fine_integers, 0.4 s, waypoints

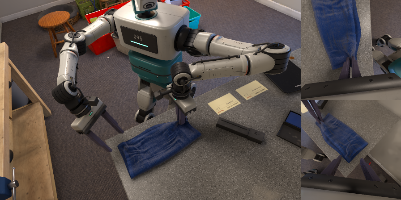R 547 154 69, -8 49 -87, 99 17 0, 76. L 318 318 39, 0 1 -100, -46 -89 -1, 7. Camera 743 556 741, -48 -44 -75, -57 81 -11
54730,15420,6891,-17458,-20681,-4688,7576,31809,31779,3919,-30457,7432,16,724

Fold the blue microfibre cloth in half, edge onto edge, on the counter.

54736,15430,6875,-17458,-20683,-4686,7576,32187,32594,1928,-30576,7453,-35,416
